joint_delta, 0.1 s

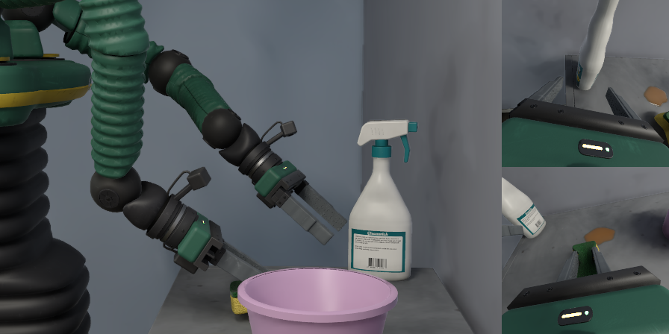R joints 44 79 12 118 150 62 -23, 508 -315 50, 83 4 -56, 4 -100 0, 32. L joints 20 114 75 89 15 -54 78, 630 -89 79, 72 -27 -64, -35 -94 0, 99. Torso joints 873. Camera 441 -1477 394, 4 99 -15, 100 -4 0

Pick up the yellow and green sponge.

R464484529433551430518497 L500500500500500501500500
